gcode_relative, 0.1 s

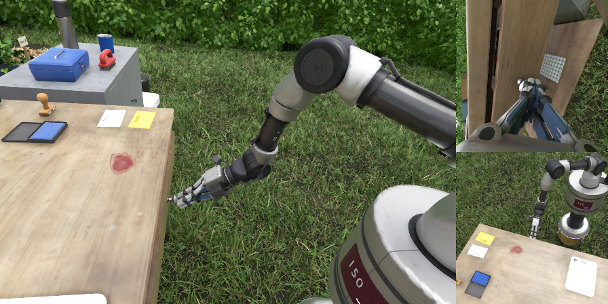R 542 -322 45, 81 0 -59, -59 0 -81, 0. Camera 521 200 626, -15 -79 -59, -99 10 11

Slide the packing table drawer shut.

G91 G1 X13.6 Y-0.1 Z0.0
